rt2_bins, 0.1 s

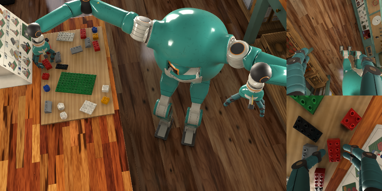R 240 -732 835, 2 -2 -100, 78 -63 3, 44, tips 0 -31 146, 12 30 147, -12 30 147. L 371 296 1032, 1 0 -100, 0 -100 0, 126, tips 0 75 145, 12 -74 147, -12 -74 147. Base. Camera 1152 112 2158, -53 -17 -83, -29 96 -1

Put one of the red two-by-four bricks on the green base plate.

0 128 128 128 128 128 128 178 128 132 128 128 124 128 128 124 128 128 128 128 128 128 128 0 128 128 128 128 128 128 128 128 128 128 128 128
